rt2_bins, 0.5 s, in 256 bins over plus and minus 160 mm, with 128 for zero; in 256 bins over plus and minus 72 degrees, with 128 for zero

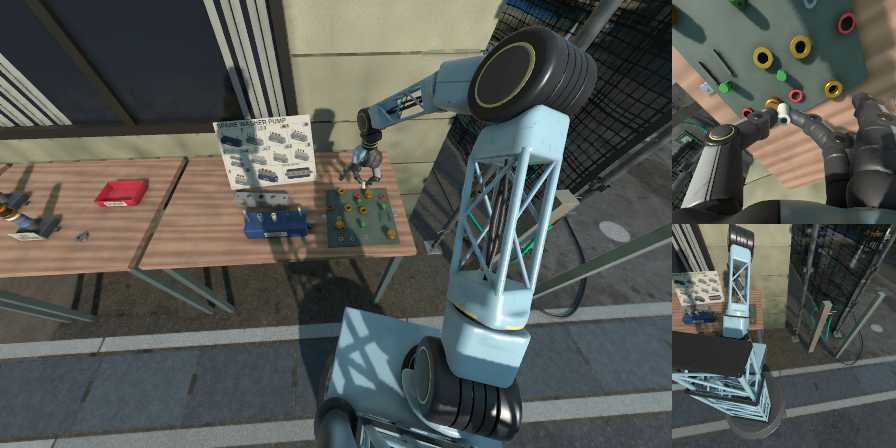R 728 266 942, 0 0 -100, 30 96 0, 12, tips 0 -19 176, 30 97 176, 0 16 178, -30 103 173. Base. Camera 10 220 1627, 56 13 -82, 23 -97 0

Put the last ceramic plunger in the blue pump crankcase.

0 72 194 159 127 128 94 254 128 128 128 128 128 128 128 128 128 128 128 128 128 128 128
